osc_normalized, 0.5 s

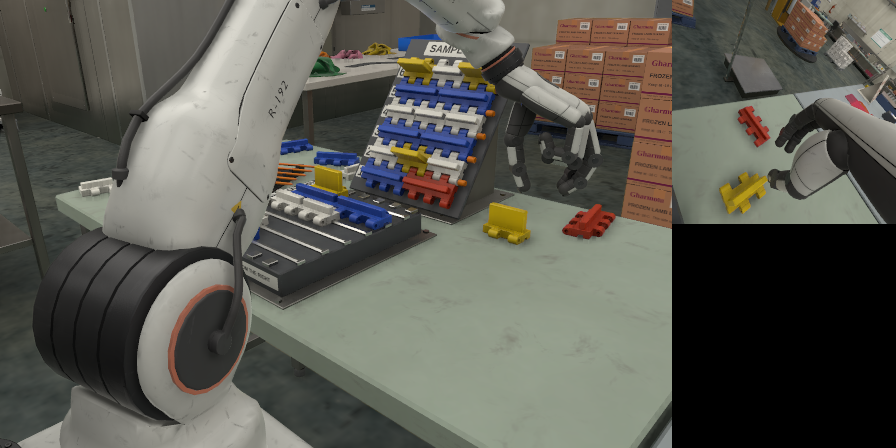R 781 65 105, -1 -1 -100, 55 -83 0, 41, tips 22 35 177, 33 98 178, 9 98 178, -14 57 94, -30 55 85. Base. Camera -85 -353 402, 64 68 -37, 72 -69 -3

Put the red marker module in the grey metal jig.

[0.455, -0.225, -0.174, 0.008, 0.013, -0.184, 0.39, 0.000, 0.000, 0.000, 0.000, 0.000, 0.000, 0.000, 0.000, 0.000, 0.000, 0.000, 0.000, 0.000, 0.000, 0.000, 0.000, 0.000, 0.000]
